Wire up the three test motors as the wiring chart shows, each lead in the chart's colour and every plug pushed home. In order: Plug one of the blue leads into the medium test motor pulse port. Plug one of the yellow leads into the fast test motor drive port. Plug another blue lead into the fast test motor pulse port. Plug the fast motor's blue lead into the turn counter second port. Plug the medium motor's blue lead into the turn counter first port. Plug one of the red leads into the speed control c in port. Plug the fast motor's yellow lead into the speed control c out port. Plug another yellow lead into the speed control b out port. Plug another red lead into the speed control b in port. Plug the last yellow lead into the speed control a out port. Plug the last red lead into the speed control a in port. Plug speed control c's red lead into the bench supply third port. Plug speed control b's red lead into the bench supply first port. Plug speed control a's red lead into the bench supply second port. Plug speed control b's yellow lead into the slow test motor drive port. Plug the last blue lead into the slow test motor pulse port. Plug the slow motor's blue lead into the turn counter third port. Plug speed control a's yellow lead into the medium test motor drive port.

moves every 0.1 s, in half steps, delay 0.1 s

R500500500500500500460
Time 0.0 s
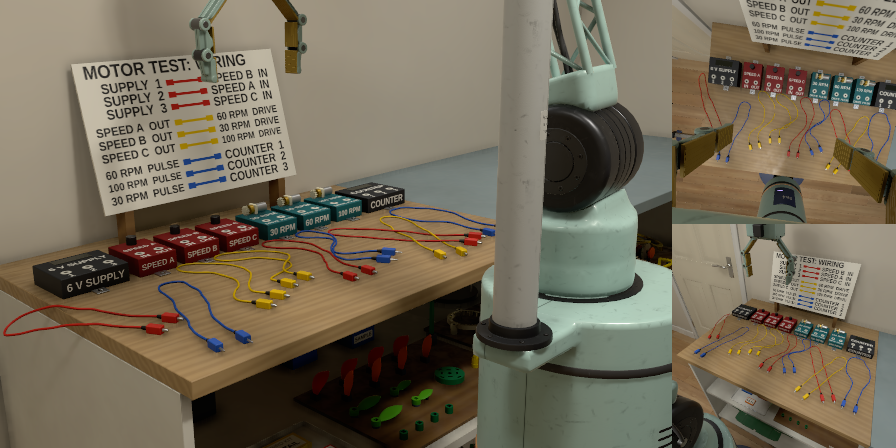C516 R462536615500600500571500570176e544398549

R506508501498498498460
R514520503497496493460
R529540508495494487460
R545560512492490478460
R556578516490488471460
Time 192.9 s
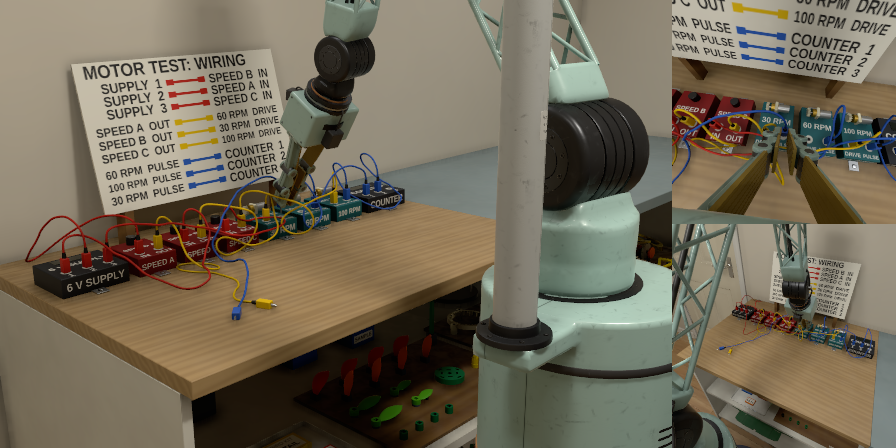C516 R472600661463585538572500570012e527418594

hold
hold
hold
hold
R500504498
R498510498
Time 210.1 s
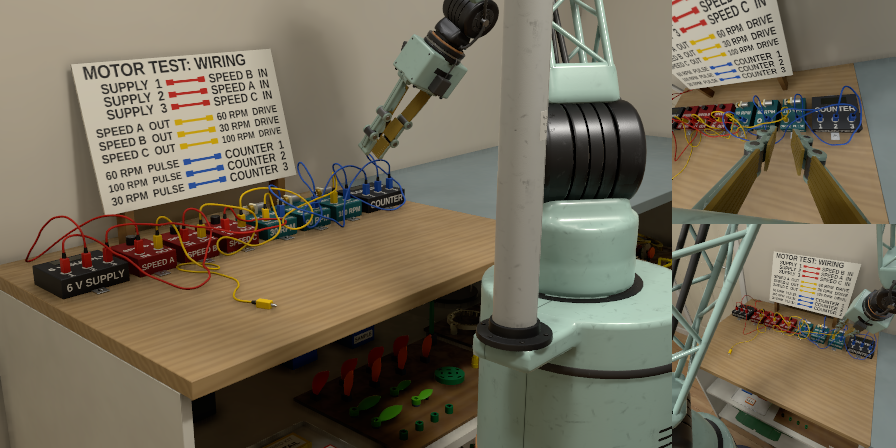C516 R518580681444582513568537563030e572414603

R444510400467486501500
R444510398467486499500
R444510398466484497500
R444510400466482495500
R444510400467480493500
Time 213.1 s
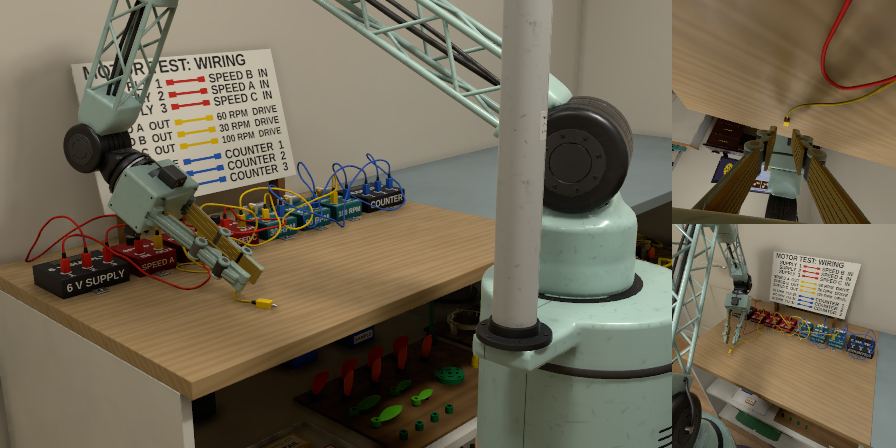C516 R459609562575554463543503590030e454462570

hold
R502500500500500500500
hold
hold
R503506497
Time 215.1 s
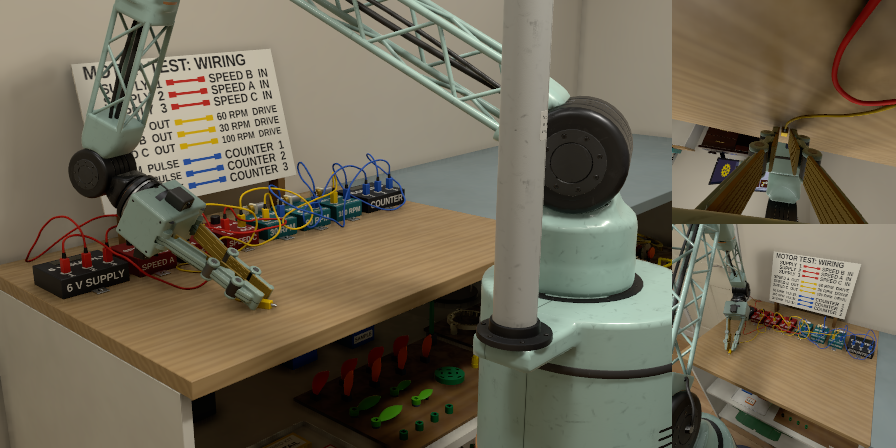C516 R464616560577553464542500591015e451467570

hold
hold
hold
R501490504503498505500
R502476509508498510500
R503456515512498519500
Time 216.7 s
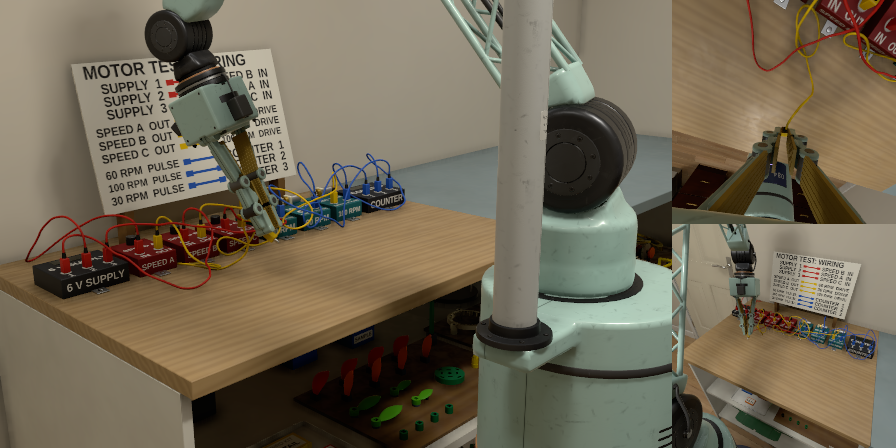C516 R468592587536592488547493588012e499419563

R515468593526506530500
R516472598526508530500
R519478604528510531500
R518482608528510531500
R519484611527510528500
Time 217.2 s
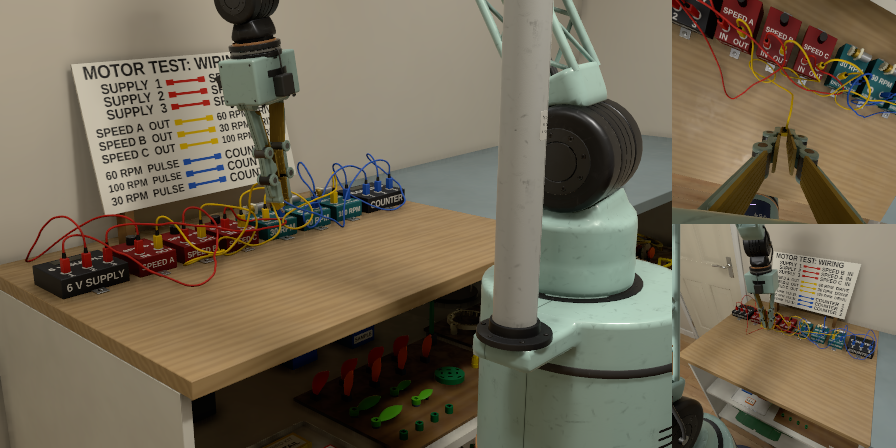C516 R472585612508599506556490582012e523407563

R519484612527510526500
R521484613527510526500
R521484613527510526500
R520484615525508528500
R519490612523508525500
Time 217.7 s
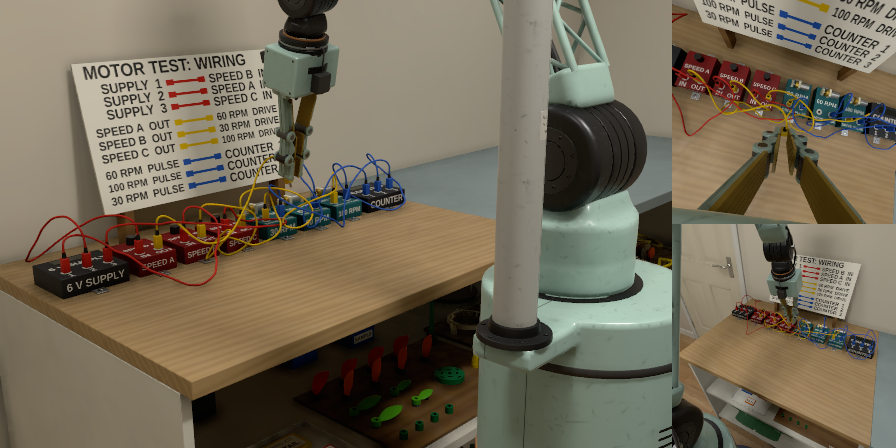C516 R477580641484595526565490575012e536404568

R521494613521508525500
R520510605518508522500
R522524599512504521500
R512552570507502516500
R506570540502502511500
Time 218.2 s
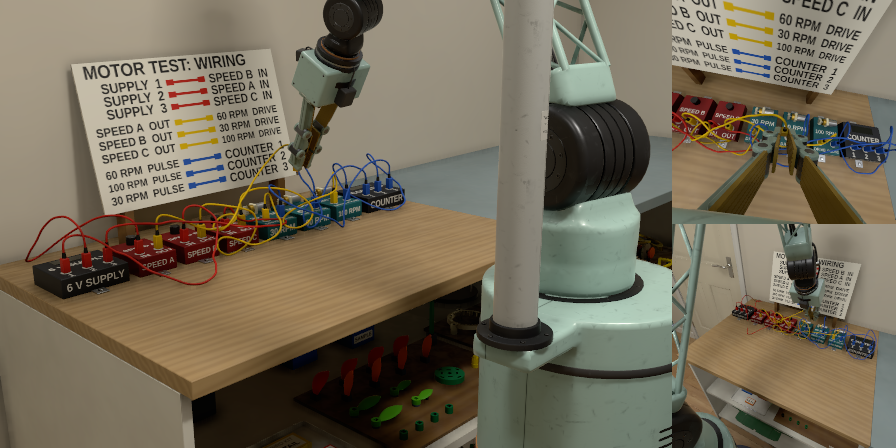C516 R481583667467585541571495570012e540409583

R503574515499502506500
R504570501494500501500
R504552493
R506534493495500497500
R505516495
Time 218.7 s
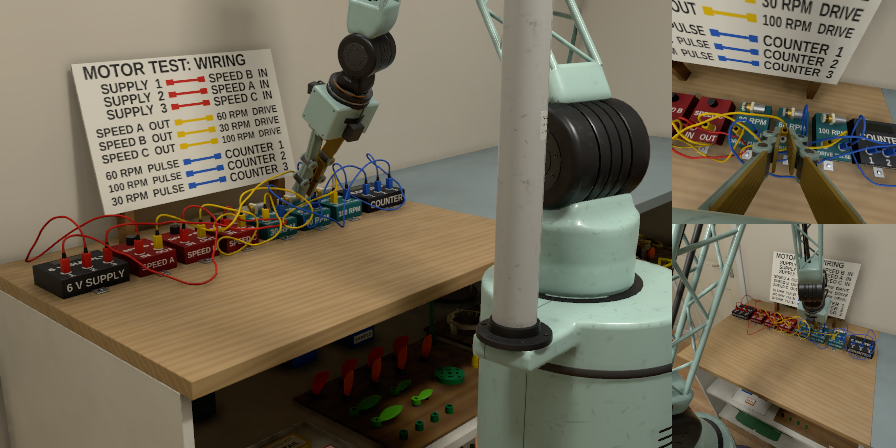C516 R482599672462584539571500570012e535419600

hold
hold
hold
R498504500
R498508500
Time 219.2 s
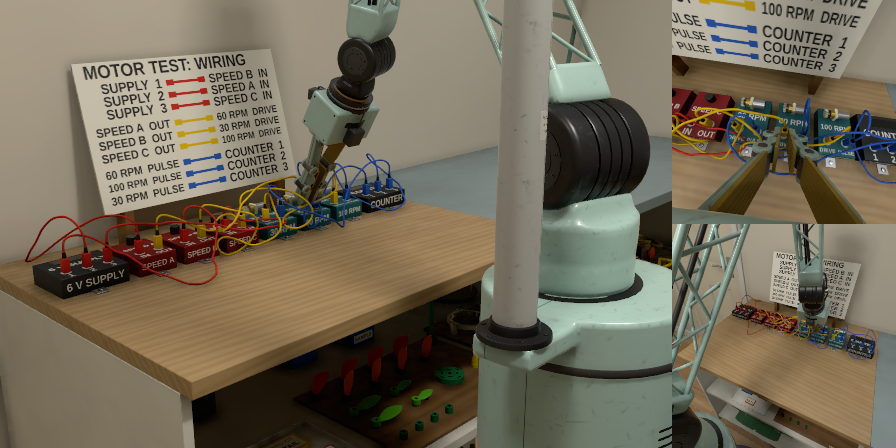C516 R482601671463585538572500570012e535420601

R498516502
R500522500
R500526500
R500528500
R500524500
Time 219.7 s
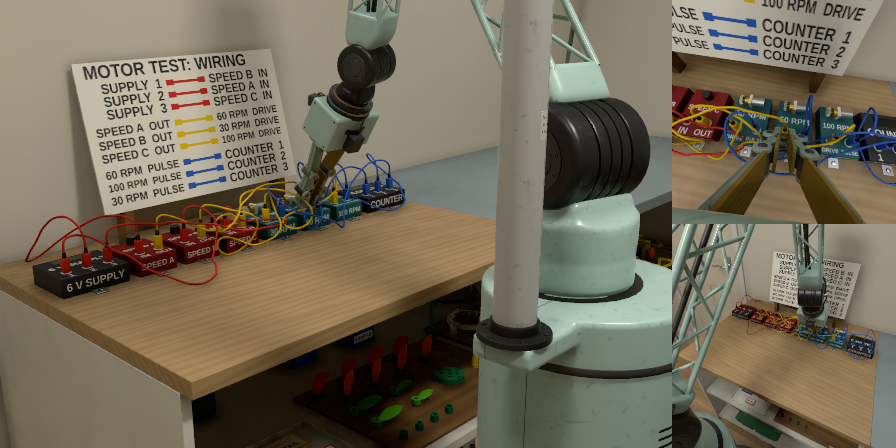C516 R482605671463585538572500570012e533422604

hold
hold
R500508500
R500502500
R500500500
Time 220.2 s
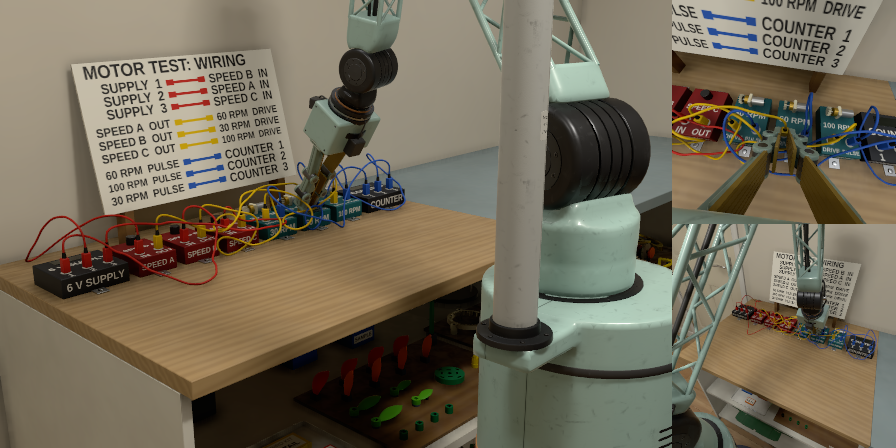C516 R482606671462584539572500570012e533423605

hold
hold
R500500500498500500518
hold
R500500498
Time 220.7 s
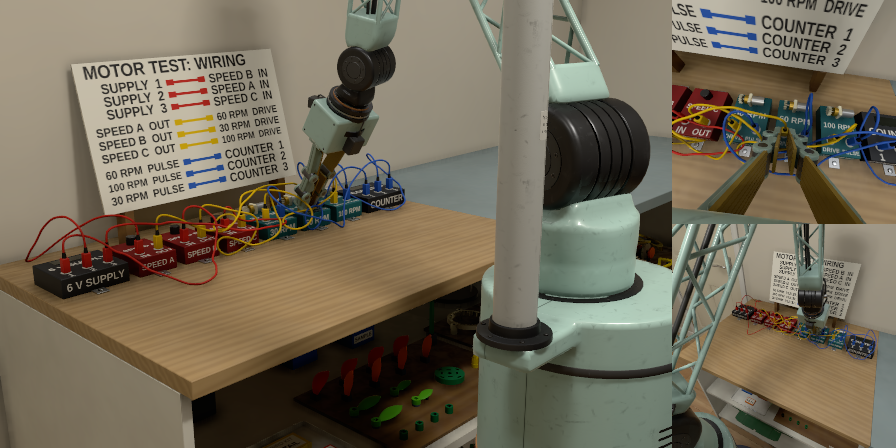C516 R482606671463585538572500570012e533423605

hold
hold
hold
R503486497
R511462488
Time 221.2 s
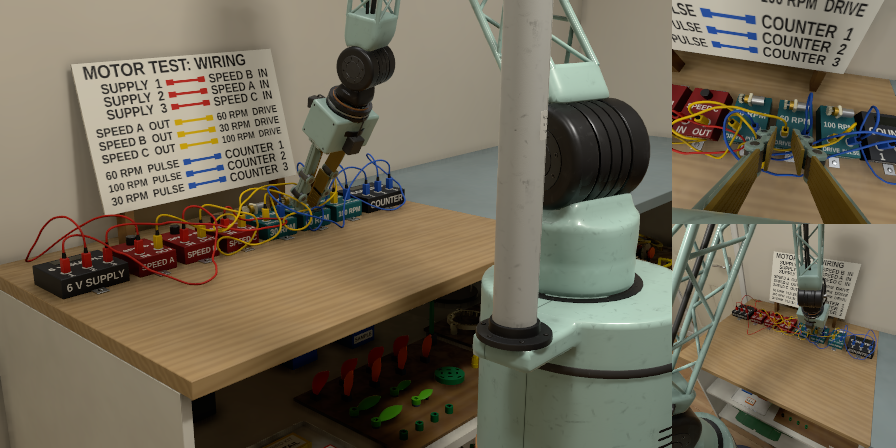C516 R482606671463585538572500570030e533423604

R518442481
R521436480
R516452485
R508476491
hold
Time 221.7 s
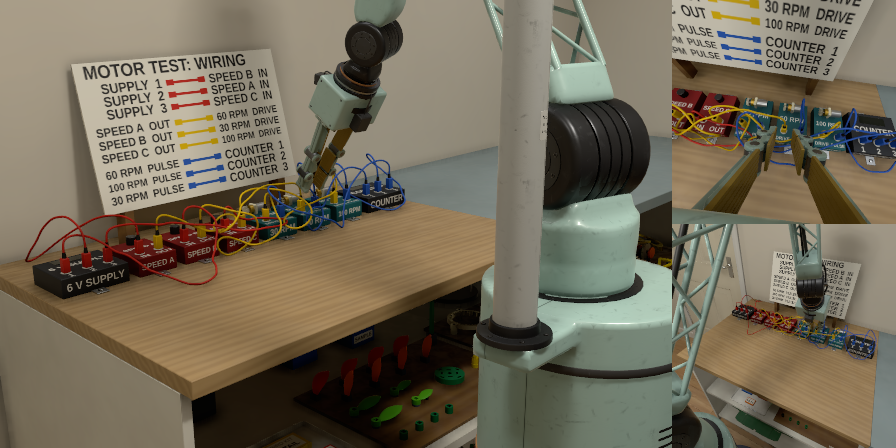C516 R486593667463585538572500570030e540413593

hold
hold
R506480493500500500540
R514458485500500500540
R524436474500500500540
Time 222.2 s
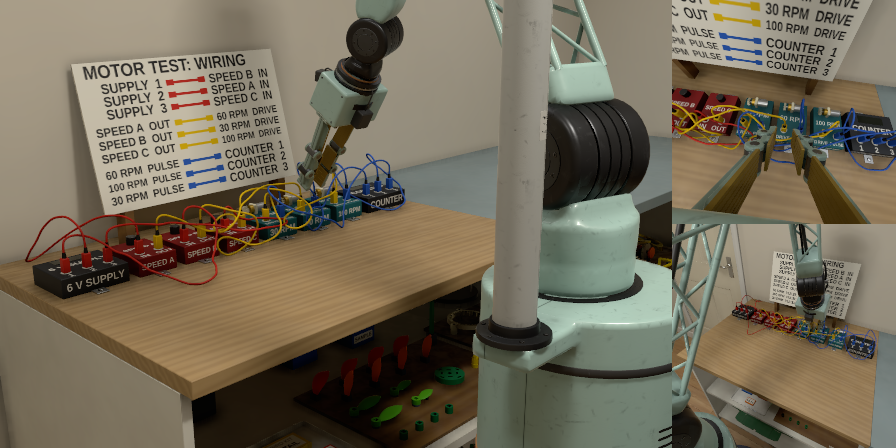C516 R486591667463585538572500570030e541412591

R526432473500500500540
R524434474500500500540
R521442478500500500540
R518450481498500500532
R519452479
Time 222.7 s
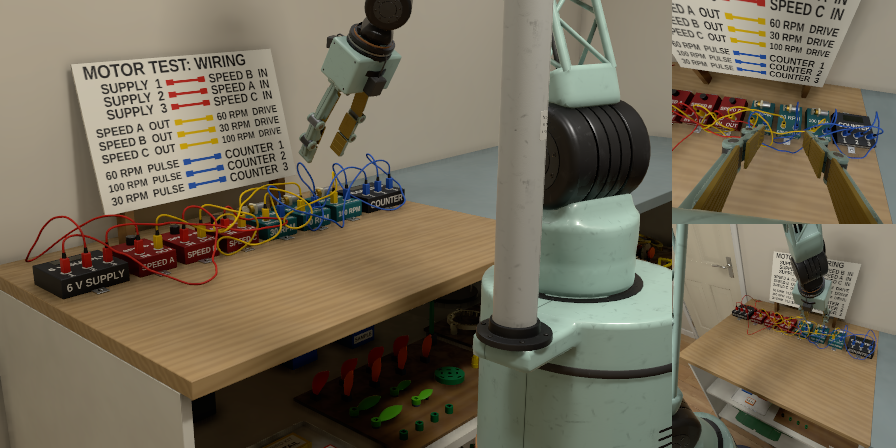C516 R493574660463585538572500570083e552402573

R516458483
R510474490
hold
hold
hold
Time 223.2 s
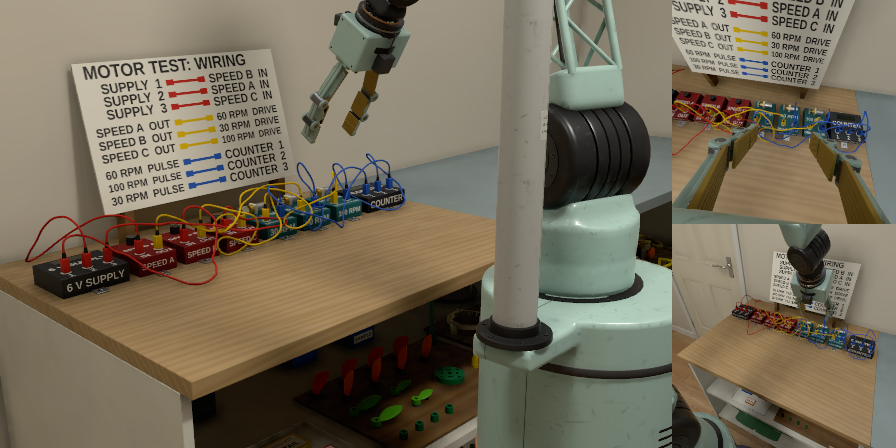C516 R496565657463585538572500570100e558398563

hold
hold
hold
hold
hold
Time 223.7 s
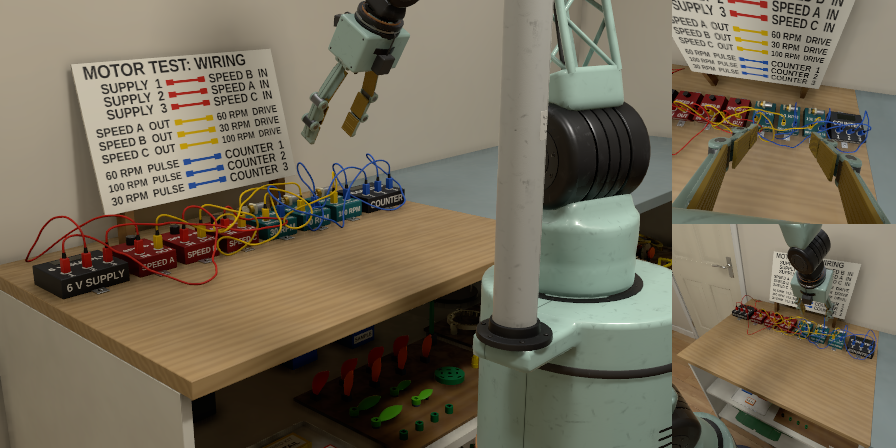C516 R496566657463585538572500570101e558398563

hold
hold
hold
hold
hold
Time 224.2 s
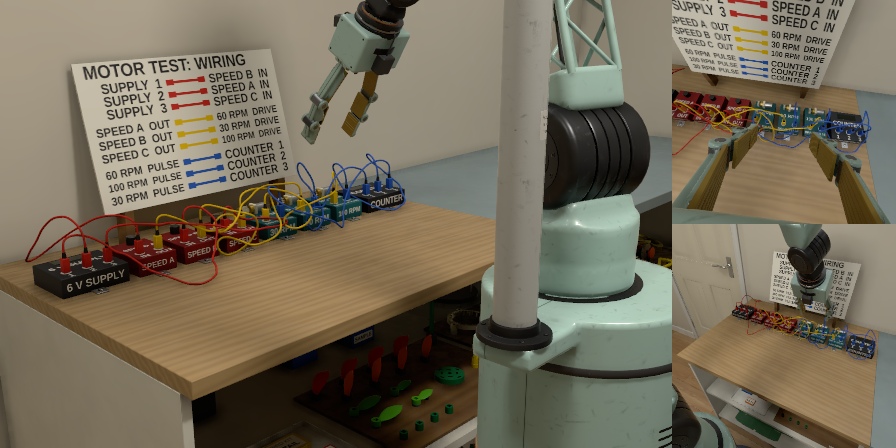C516 R496566657463585538572500570100e558398563

done
